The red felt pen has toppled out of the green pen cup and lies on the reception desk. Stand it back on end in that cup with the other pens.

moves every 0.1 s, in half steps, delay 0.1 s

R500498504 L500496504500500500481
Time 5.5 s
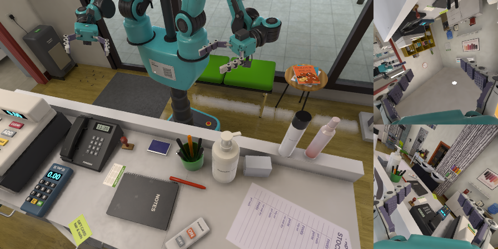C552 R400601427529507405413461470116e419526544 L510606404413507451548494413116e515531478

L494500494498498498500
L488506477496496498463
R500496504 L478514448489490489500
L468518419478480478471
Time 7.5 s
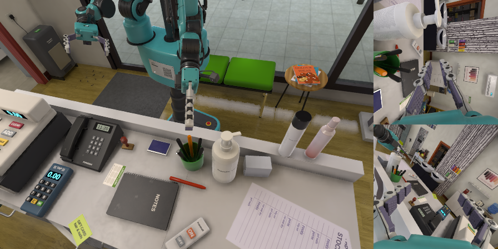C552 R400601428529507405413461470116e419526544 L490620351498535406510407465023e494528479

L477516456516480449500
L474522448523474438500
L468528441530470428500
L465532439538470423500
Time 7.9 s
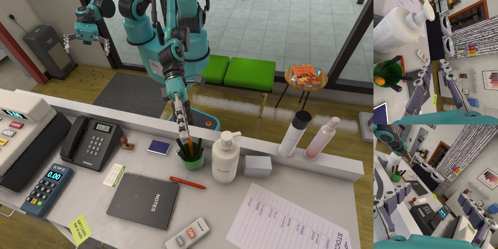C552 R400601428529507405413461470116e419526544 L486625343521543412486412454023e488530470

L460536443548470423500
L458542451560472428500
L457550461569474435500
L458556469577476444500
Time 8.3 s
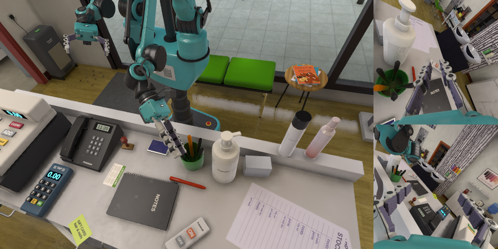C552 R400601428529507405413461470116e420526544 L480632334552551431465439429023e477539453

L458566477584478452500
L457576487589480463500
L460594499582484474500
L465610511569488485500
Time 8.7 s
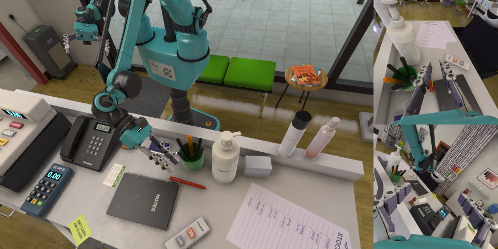C552 R399601428529507405413461470116e420526545 L472646330572561467465491407023e466556436

L479612518549492492500
L492600519
L505576516514498499500
L511554511
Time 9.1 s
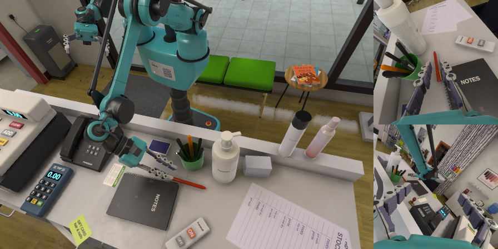C552 R400601428529507405413461470116e420526545 L471660332575563479468507406023e462569427

L512534505
L510520503
L508510501
hold
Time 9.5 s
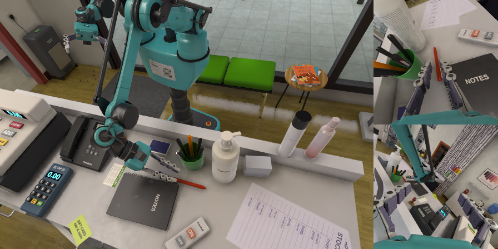C552 R400601428529507405413461470116e420526545 L472665333574564480468508406023e462571426

hold
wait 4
L500494504
hold
hold
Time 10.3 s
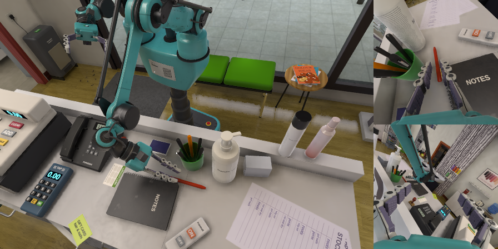C552 R400601428529507405413461470116e420526545 L473665332574564480468508406023e462571426

L500494504
hold
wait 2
L516510497
L533524492
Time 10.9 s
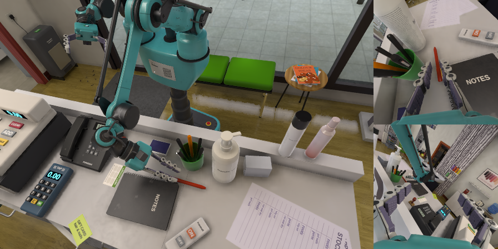C552 R400601428529507405413461470116e420526545 L473665333574564480468508406023e462571426

L545538489
L545544489
L535540493
L524532496
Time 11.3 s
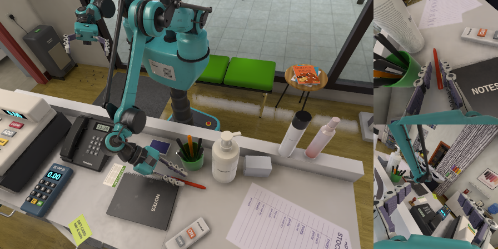C552 R400601428529507405413461470116e420526545 L479672331574564480468508406023e464575423

L516522499
L508514501
L504508502
hold
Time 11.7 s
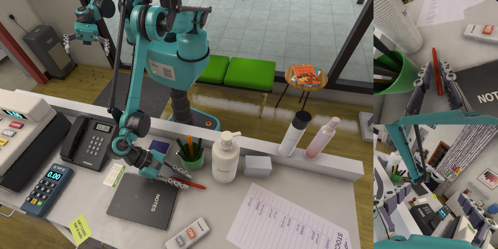C552 R400601428529507405413461470116e420526545 L481676330574564480468508406023e465577421

hold
L500496502498500500486
hold
hold
hold
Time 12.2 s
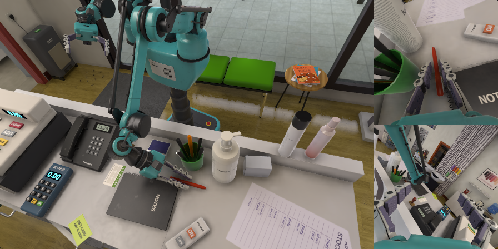C552 R400601428529507405413461470116e420526545 L482676330574564480468508406017e465577421

hold
hold
L502496502500500502496
L510496501
L522496498
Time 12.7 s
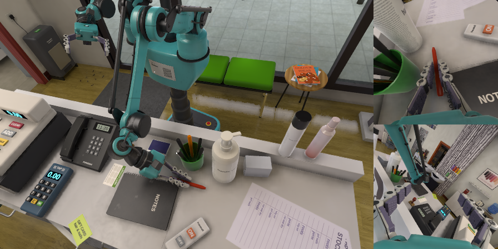C552 R400601428529507405413461470116e420526545 L482676330574564480468507406012e465577421

L539496493500500500500
L551496488
L556496482
L552496482
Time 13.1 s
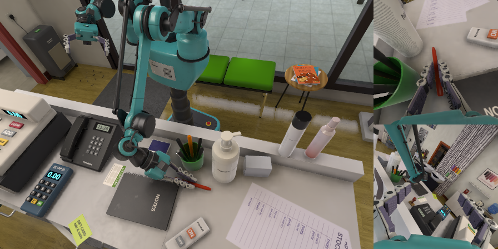C552 R400601428529507405413461470116e420526545 L488676328574564480468508406012e468577420

L539496483
L527496488500500500515
hold
hold
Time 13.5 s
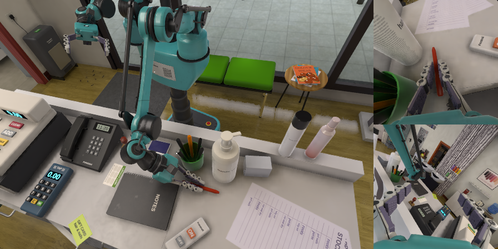C552 R400601428529507405413461470116e420526545 L494676325574564480468508406018e471577419

hold
L500496504
L489496507
L479496510
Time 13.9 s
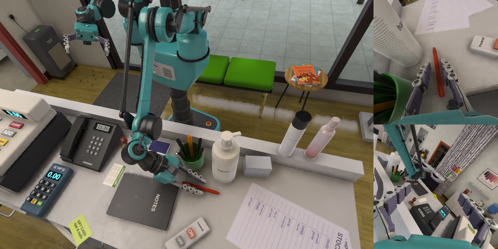C552 R400601428529507405413461470116e420526545 L494676326574564480468508406027e471577419

L461496517496500500500
L448496520494500502500
L442498524490500503500
L446498522490500503500
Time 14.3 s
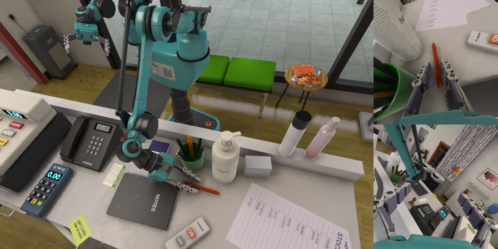C552 R400601428529507405413461470116e420526545 L487676328574564478468505405027e468576421

L458498519490500503500
L473498514492500503500
L485498509
hold
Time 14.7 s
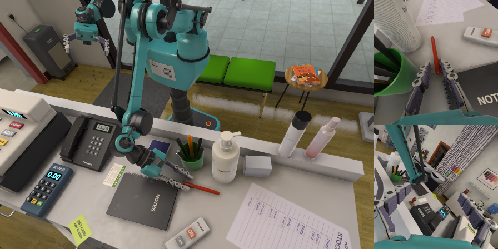C552 R400601428529507405413461470116e420526545 L482676330573564475468500405027e465575422

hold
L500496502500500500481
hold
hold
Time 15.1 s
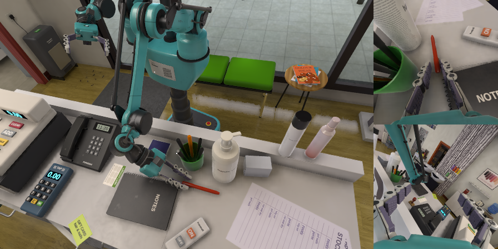C552 R400601428529507405413461470116e420526545 L481676330572564475468500405014e465575422

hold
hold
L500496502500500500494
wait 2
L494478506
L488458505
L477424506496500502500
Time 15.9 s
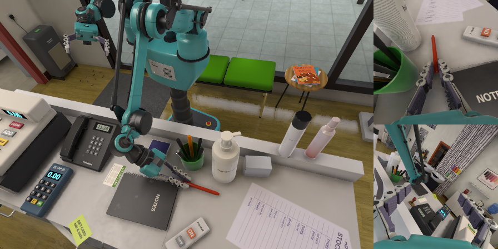C552 R400601427529507405413461470116e420526545 L481675330572564475468500405014e465574423

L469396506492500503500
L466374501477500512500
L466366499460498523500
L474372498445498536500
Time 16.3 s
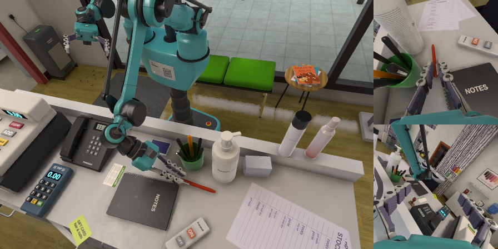C552 R400601428529507405413461470116e420526544 L475657330569566469468489406006e466562431

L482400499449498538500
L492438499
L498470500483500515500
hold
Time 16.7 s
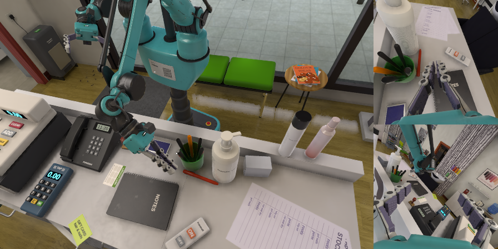C552 R400601428529507405413461470116e419526544 L473645330559568456473465410006e471550440

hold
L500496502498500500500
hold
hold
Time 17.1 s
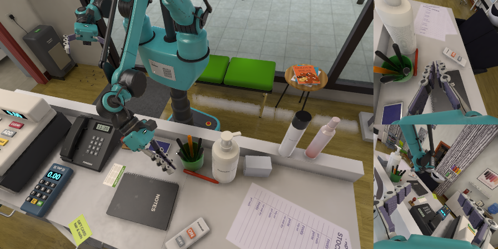C552 R400601427529507405413461470116e420526544 L473645329558568455473463411006e471550441

hold
L514502497504496502506
L531506490510492505512
L549516486525486514500
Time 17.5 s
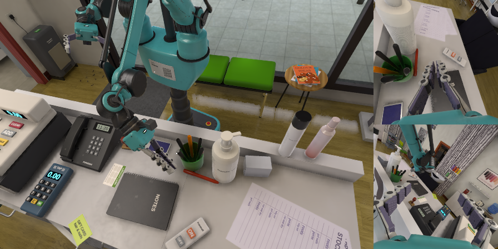C552 R400601428529507405413461470116e420526544 L474645329558569456474464410006e472550440

L562524483542482523518
L569534485556480534500
L573540490563480545505
L572546498560482549500
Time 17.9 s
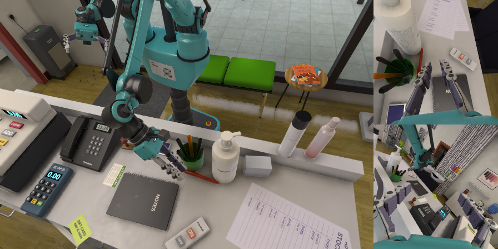C552 R400601428529507405413461470116e420526544 L483650326552583478487482402027e478556432

L570548505552484548500
L559546515537488537500
L546542522522492524500
L532532525
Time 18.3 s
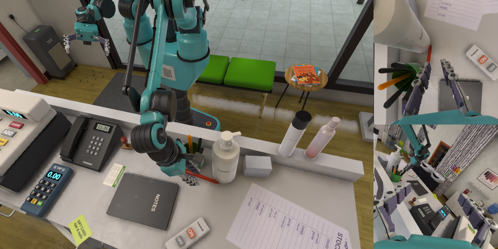C552 R400601427529507405413461470116e420526545 L494658326531595506496508400029e486565423

L520522524
L513514519
L507508513500498500500
L505504508
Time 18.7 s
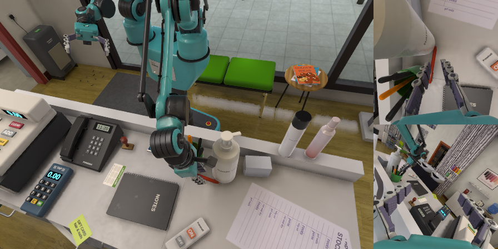C552 R400601428529507405413461470116e420526544 L497662330528596509497510401029e488565423

hold
hold
hold
hold
hold
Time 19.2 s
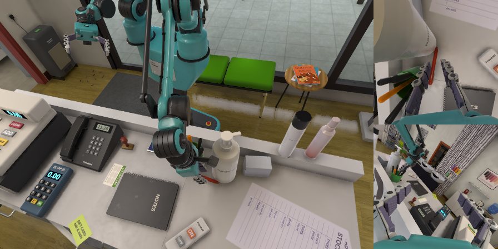C552 R400601428529507405413461470116e420526544 L498663330528596510498510401029e488565423

hold
L498496504
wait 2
L501512508
L507532513
L511548517
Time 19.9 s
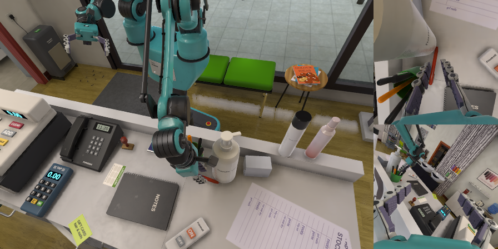C552 R400601428529507405413461470116e420526544 L498665331528596509498510401029e488565423

L511552517
L509544513
L505534510
L504522506
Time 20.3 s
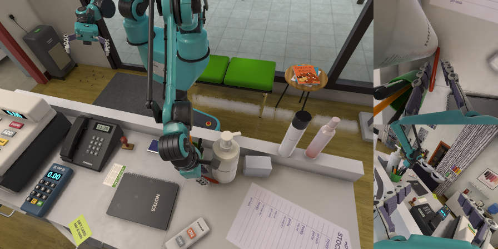C552 R400601427529507405413461470116e420526544 L500673333528596509498510401029e489568421

L502514504
L498506498498504500500
L495502488496510500491
L492500477492522501500
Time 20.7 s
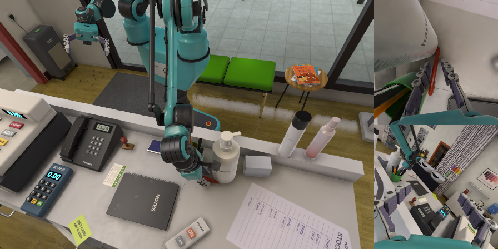C552 R400601428529507405413461470116e420526544 L500675332528596508496510401029e489569421

L492498467488532501480
L497498460486542503500
L502498454486546503500
L510500451490542503500
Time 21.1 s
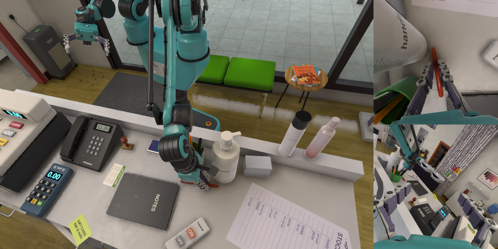C552 R400601428529507405413461470116e420526544 L499676326527596497477503403013e489568421

L516500453492534501500
L517498461496524500496
L514498471496516500500
L509498483498508500500
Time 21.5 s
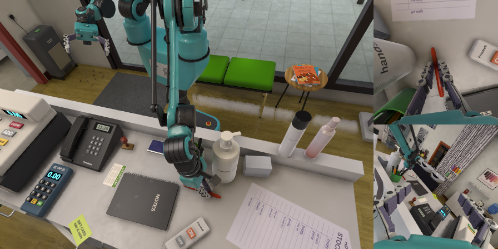C552 R400601428529507405413461470116e419526544 L501676319525596490462501408012e490570420

hold
hold
L502498502500500500504
hold
hold
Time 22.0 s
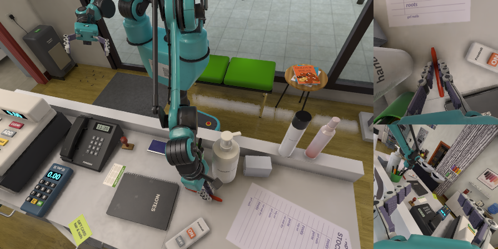C552 R400601428529507405413461470116e419526544 L502676318525596489460500408012e490570420

L500496502
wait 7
L500496504500500500517
hold
hold
hold
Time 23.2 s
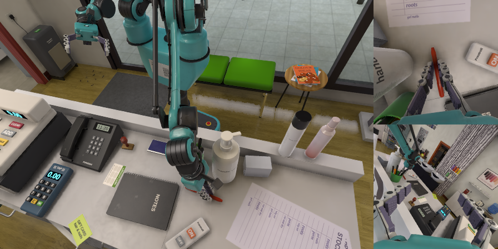C552 R400601428529507405413461470116e420526544 L502676318525596489461500408016e490570420

hold
hold
L496494504498500498500
L485492509495500490500
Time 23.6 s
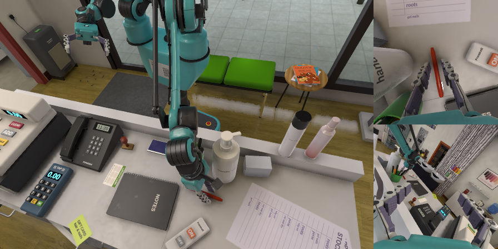C552 R400601428529507405413461470116e420526544 L502676318525596489461500408029e490570420

L471492516490500477500
L454492525483502459500
L440492529474502442500
L433492531471502432500
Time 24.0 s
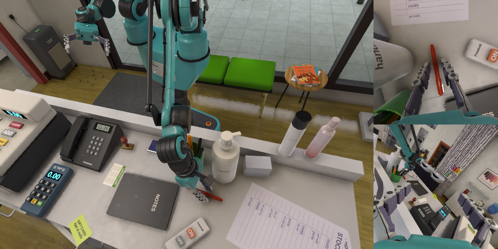C552 R400601428529507405413461470116e420526544 L498675320538591484460500408029e483568422

L436494529469502431500
L442496526474500444500
L452498522481500460500
L462500519490500477500
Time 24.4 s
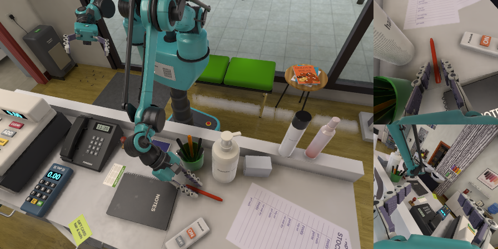C552 R400601428529507405413461470116e420526545 L488675324565570471459500409029e470572422

L471502516
L479502512
L485502509500500498479
hold
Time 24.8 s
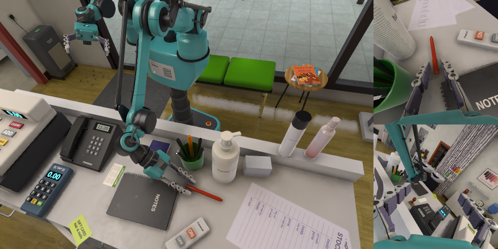C552 R400601428529507405413461470116e420526545 L483676326570564469459500409029e467574422

hold
hold
hold
hold
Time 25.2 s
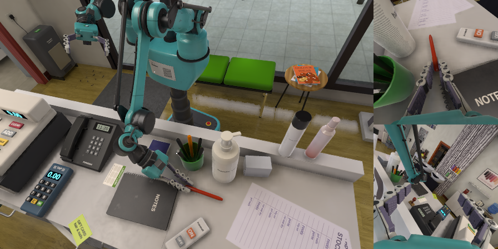C552 R400601428529507405413461470116e420526545 L483676326570564469459500409014e466574422

L500496502500500500494
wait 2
L496480506
L489458507498500502500
L483426509489498507500
L481400511477496516500
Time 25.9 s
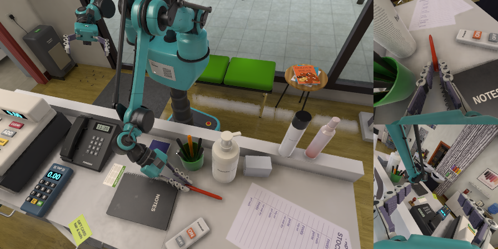C552 R400601427529507405413461470116e420526545 L481672327569565468460499409014e467571424

L483388513460494529500
L489388513446492544500
L495396514440488556500
L501404514441486566500
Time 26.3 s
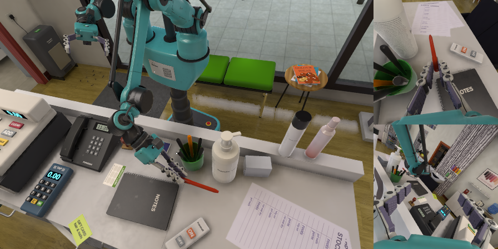C552 R400601428529507405413461470116e419526544 L479655328558568455467469411014e472554436

L505410514446482574500
L507414517452482579500
L511414519460478583500
L512414521467478586500
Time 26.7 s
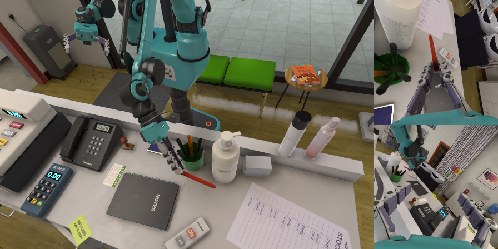C552 R400601428529507405413461470116e419526544 L480642330534573441495438421014e481540451

L514414523479476589500
L516416523487474591500
L520418526499472590500
L522420528507470589500
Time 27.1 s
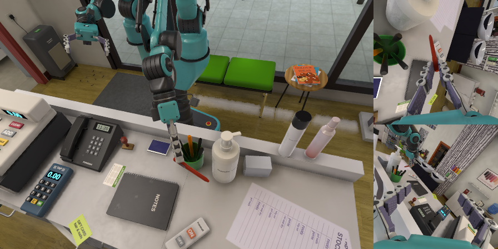C552 R400601428529507405413461470116e419526544 L482630334506577437536440429014e490532465

L522424530517468586500
L522428532526466584500
L521434534534466577500
L521440534537466567500
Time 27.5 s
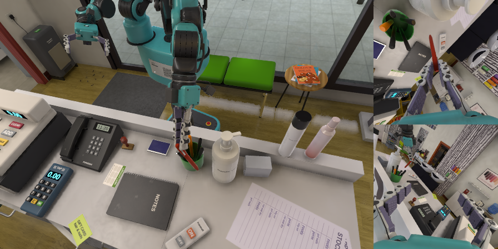C552 R400601428529507405413461470116e419526544 L486619338480581445570472434014e495530471

L519450534536472551500
L518462531529478536500
L516478529520488522500
L512494525
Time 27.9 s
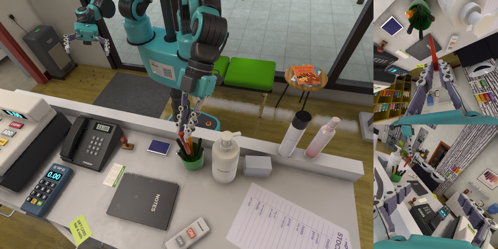C552 R400601427529507405413461470116e419526544 L489613342467584456581501442014e497530472

L507502517506498504500
L503506510
L502504506
hold
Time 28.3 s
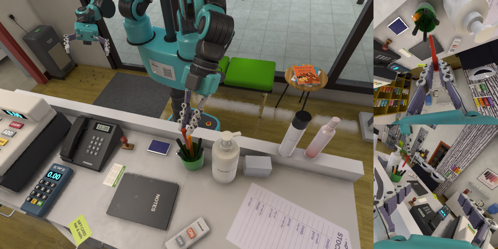C552 R400601428529507405413461470116e419526544 L490614344466584458582505442014e498530472

hold
hold
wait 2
L500514504
L500534506498500500500
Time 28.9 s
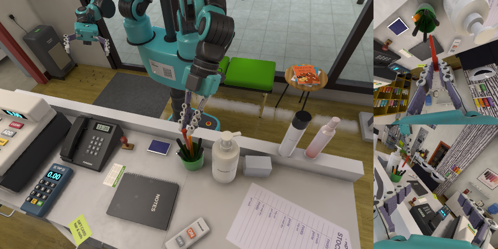C552 R400601428529507405413461470116e419526544 L490614344466584458582505442014e498530471

L500558506
L499574508
L500584506
L500588506
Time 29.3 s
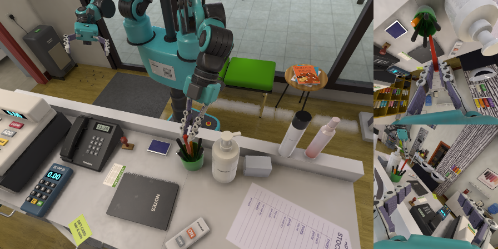C552 R400601428529507405413461470116e419526544 L490625345466584457582504442014e498531468

L500588504
L500586504500500500500
L500574502
L500560502
